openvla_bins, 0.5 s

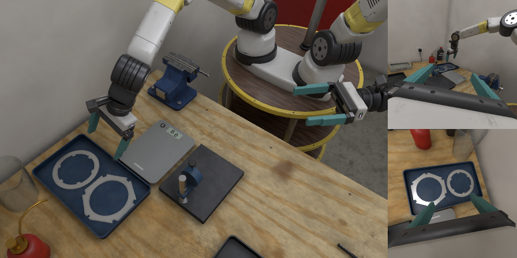R -258 38 899, -42 64 64, -73 -66 19, 103. L 301 -65 842, -100 9 1, -6 -73 68, 110. Camera 873, 0 -63 -78

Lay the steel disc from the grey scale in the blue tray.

129 125 128 128 128 128 255 128 128 128 128 128 128 255
